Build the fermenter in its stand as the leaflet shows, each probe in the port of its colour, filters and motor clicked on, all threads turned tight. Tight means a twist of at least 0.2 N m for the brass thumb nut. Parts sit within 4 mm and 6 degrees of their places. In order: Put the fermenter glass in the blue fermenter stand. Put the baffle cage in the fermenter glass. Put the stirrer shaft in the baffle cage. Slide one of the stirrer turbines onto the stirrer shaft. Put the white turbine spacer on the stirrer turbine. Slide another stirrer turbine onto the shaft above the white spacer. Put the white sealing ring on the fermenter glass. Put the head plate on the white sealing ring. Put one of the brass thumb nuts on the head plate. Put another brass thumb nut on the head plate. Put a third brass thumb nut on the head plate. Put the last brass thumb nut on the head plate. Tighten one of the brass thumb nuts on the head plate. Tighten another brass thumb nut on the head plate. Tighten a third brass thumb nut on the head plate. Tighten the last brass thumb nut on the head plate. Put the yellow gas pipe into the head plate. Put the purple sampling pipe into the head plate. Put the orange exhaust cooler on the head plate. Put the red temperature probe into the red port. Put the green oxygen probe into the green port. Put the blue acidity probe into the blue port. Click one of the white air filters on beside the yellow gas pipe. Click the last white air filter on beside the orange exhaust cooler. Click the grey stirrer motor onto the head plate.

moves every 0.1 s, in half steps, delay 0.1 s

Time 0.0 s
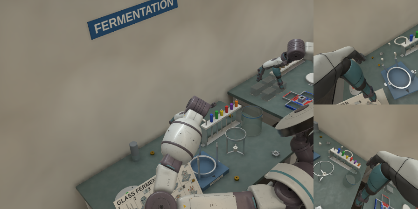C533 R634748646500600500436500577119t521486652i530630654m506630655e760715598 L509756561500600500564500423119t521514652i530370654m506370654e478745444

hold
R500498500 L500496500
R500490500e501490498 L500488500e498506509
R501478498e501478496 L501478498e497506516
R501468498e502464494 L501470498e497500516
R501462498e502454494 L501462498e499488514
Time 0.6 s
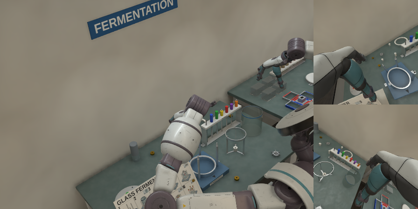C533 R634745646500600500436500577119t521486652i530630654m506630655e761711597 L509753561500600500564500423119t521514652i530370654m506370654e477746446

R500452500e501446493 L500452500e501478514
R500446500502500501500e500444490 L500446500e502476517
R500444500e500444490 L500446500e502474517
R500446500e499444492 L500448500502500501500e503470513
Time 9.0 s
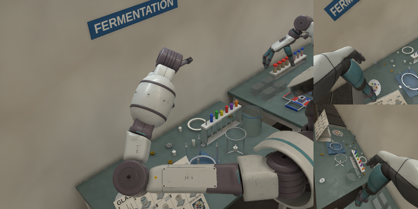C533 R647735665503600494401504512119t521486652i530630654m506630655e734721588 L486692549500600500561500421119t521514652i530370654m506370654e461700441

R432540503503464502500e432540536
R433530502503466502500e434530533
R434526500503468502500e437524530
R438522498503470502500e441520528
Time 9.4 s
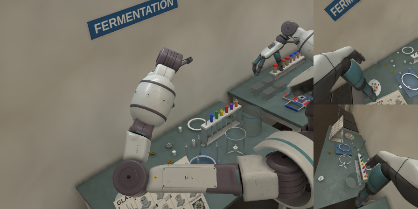C533 R633742666502600496401502487119t521486652i530630654m506630655e720728595 L486692549500600500561500421119t521514652i530370654m506370654e461700441

R444514497503474502500e446514524
R450512497503478502500e453510519
R457506497503480502500e461506515
R465506496503484502500
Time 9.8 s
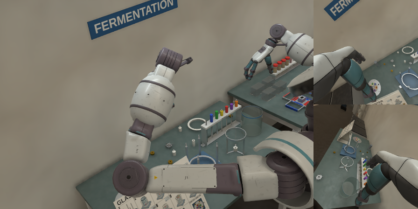C533 R622745666501600499405501469119t521486652i530630654m506630655e710730599 L486692549500600500561500421119t522514652i530370654m506370654e461700440

R474506498502488501500
R481502498502492501500
hold
R498500499
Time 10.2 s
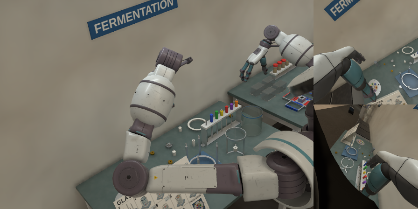C533 R617746665500600500408500462119t521486652i530630654m506630655e706731601 L486692549501600500561500421119t521514652i530370654m506370654e461700441

hold
R500500500
hold
Rt500499500i500502500
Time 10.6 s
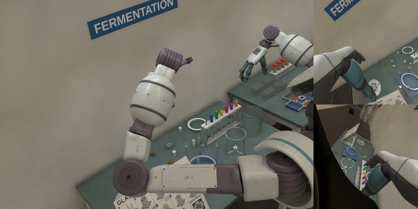C533 R617746665500600500408500462119t521486652i530630654m506630655e707731601 L486692549501600500561500421119t521514652i530370654m506370654e461700441

Rt500492497i500510496m500505498
Rt499482491i500518490m500515491
Rt500475484i500524483m500519486
Rt500478483i500521482m500524480
Rt499487488i500514485m500516486
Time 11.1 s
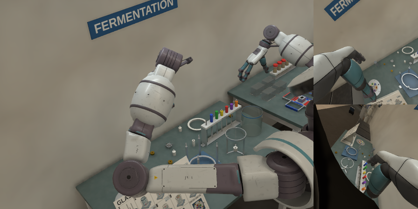C533 R617746665500600500408500462119t521464640i530650643m506647643e706731601 L486692549501600500561500421119t521514652i530370654m506370654e461700441

Rt500495494i500506491m500510491
Rt500498496m500503497
Rt501499498
hold
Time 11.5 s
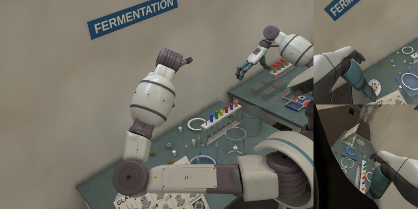C533 R617746665500600500408500462119t521456630i530659630m506660631e706731601 L486692549501600500561500421119t521514652i530370654m506370654e460700441

R500504500500496500500t500504502i500497503m500497503 L500508500500502500500e500498490
R500514500500490500500t500507506i500494507m500493507 L501528498500510500500e498502473
R500534500498488499500t500509509i500491509m500491509 L502554497500518500500e498520460
R498564499498488499500t500511510i500489510m500489510 L504584495500526500500e499544452
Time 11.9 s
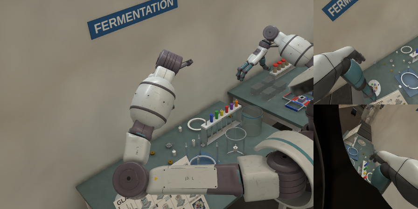C533 R617749665500600500410500457119t521462636i530654636m506654638e705732601 L487698549500600500556500417119t522514652i530370654m506370654e460702436

R499582502500492500500t500509507i500496502m500497501 L506598495500532500500e502552441
R500598500500496500500t500497498i500499500m500499500 L506608495500536500500e506552436
R503606500t500498499i500498502m500498502 L509610494500538500500e507552438
R503610500t500499500i500498503 L508612493501538498500e509548442
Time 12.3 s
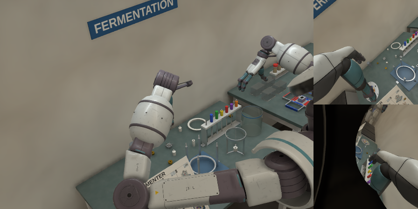C533 R617768665500600499411500454119t521465640i530649640m506649641e706738598 L488719548500600500534500406119t522514652i530370654m506370654e461712425

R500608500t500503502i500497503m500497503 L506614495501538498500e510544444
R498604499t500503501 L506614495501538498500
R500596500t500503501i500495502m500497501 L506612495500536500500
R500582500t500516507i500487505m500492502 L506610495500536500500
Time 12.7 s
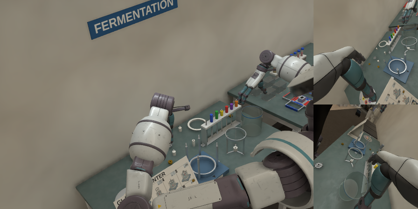C533 R617789665500600499411500454119t522470642i530645644m506646644e706746595 L490742547500600500508500400119t521514652i530370654m506370654e463721415

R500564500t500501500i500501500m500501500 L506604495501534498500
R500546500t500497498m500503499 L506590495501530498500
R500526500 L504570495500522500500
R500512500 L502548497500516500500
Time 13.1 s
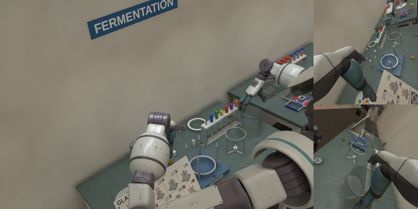C533 R617800665500600499411500454119t521471642i530645644m506646644e705749594 L491761546500600500486500401119t521514652i530370654m506370654e465727410

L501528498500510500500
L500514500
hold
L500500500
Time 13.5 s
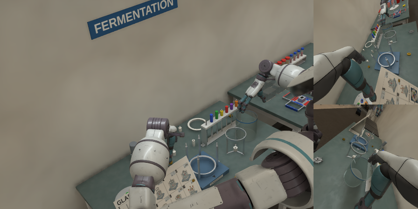C533 R617800665500600500411500454119t521471642i530646644m506646644e705750594 L491765546500600500482500402119t521514652i530370654m506370654e466729410

hold
R496498495500502500500
R489498489500506500500
R477498480500514500500e519500492
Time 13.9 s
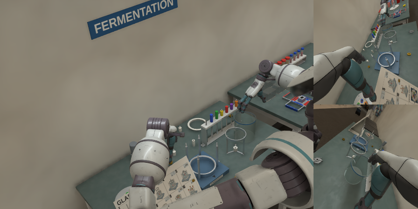C533 R616800664500600500411500455119t521471642i530646644m506646644e706750593 L491764546500600500482500402119t521514652i530370654m506370654e466728409

R466500469500522500500
R458498460500528500500
R454498458502528501500
R456496462502528501500
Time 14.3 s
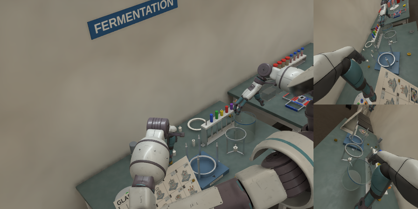C533 R608800657501600500404501472119t521471642i530646644m506646644e711751590 L491764545500600500482500402119t521514652i530370654m506370654e466729409

R463500466500524503500
R472500474499518502500
R482500481499512502500
R489500489
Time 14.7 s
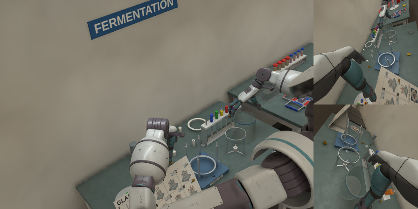C533 R602799651500600500401500486119t521471642i530646644m506646644e713752588 L491764545500600500482500402119t521514652i530370654m506370654e466729409

hold
hold
R500500500500502500500
hold
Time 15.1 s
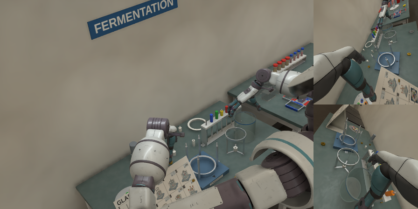C533 R601799650500600500401500487119t521471642i530646644m506646644e713752588 L491764545500600500482500402119t521514652i530370654m506370654e466729409

hold
hold
R500518503
R502538504
R502550501500498500500
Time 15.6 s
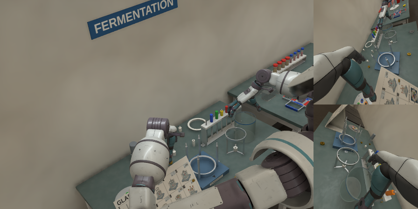C533 R601803651500600500401500487119t521471642i530646644m506646644e713754588 L491764545500600500482500402119t521514652i530370654m506370654e466729409

R502548501t500501501i500497502m500498501
R500540500502500501500t500505504i500494504m500495504
R500532500t500508506i500491506m500492506
R500516500t500511507i500494504m500490507
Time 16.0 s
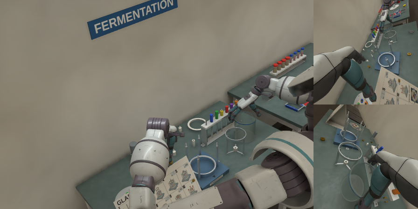C533 R601812651500600500401500487119t521475646i530640648m506642648e712757586 L491764546500600500482500402119t521514652i530370654m506370654e466729410

Ri500494503m500495503
Rt500502501i500498501m500499500
Rt501499497i500496501m500500499
Rt501498497
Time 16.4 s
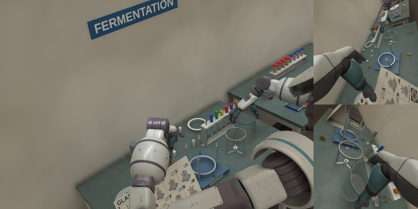C533 R601812651500600500401500487119t521480649i530636650m506637651e712757586 L491764545500600500482500402119t521514652i530370654m506370654e466729409

Rt500503500i500492504m500495503
Rt500505502i500493504m500495503
Rt500506502i500492503m500495502
Rt500505502i500492503
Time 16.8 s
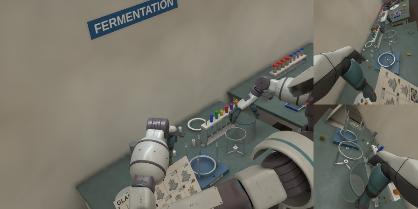C533 R601812651499600500401499487119t521482648i530633652m506631653e712757586 L491764545500600500482500402119t521514652i530370654m506370654e466729409

Rt500505502i500492503m500498500
R500500500t501506502i500491503
Ri499488503
Rt501507502i499488504m500499501
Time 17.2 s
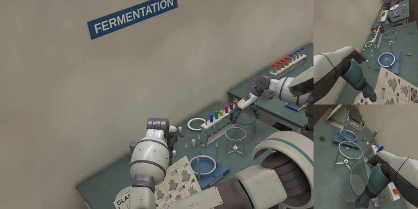C533 R601812651500600500401500487119t521483649i530634652m506630653e712757586 L491765545500600500482500402119t522514652i530370654m506370654e466729409

R500502500
Rt501508502i500487504m500498500
hold
Rt501509502i499483505m500498500
hold
Rt500510502i499483505m500497501
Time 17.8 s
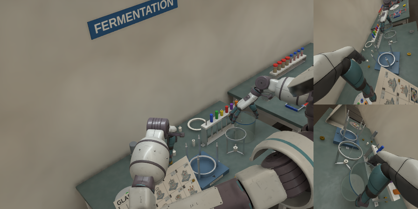C533 R601812651500600500401500487119t521485650i530635651m506629654e712757586 L491764545500600500482500402119t521514652i530370654m506370654e466729409

hold
Rt500512502i499481505m500496500
hold
Rt500514502i499480505m500496500
R502488501
R502468501
R502432501t500514503m500495501
R502398501
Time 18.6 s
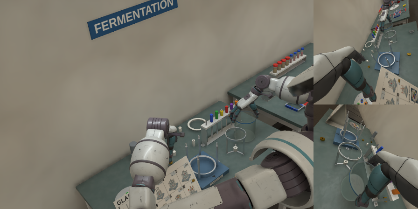C533 R601806651500600500401500487119t522485650i530632652m506628654e713755587 L491764546500600500482500402119t521514652i530370654m506370654e466729410

R501382498
R500382497
R500382497
R497384498 L500502500
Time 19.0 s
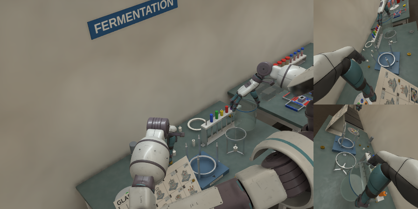C533 R602783651500600501401500487119t521484650i530631652m506627654e714747591 L491764545500600500482500402119t521514652i530370654m506370654e466728409

R490386490
R480388480
R467392467499498502500e479470524
R456402459499496502500
